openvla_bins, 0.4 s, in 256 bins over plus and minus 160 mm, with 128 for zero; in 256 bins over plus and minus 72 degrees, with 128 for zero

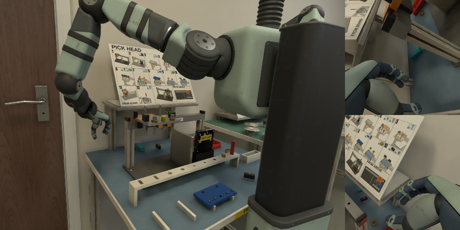R 247 -198 1040, -41 87 -27, -78 -18 60, 29, tips 12 18 105, 20 60 105, 5 61 105, -8 34 55. L -280 74 764, -20 88 42, -44 31 -84, 39, tips 12 -14 104, 20 -65 105, 5 -66 105, -9 -34 55. Base. Camera 401, 5 -98 -21

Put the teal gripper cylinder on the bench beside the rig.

128 128 128 128 128 128 93 128 128 128 128 128 128 128 128 128 128 128 128 147 134 132 144 151 142 126 128 128 128 128 128 128 128 128 128 128 128 128 128 128 128
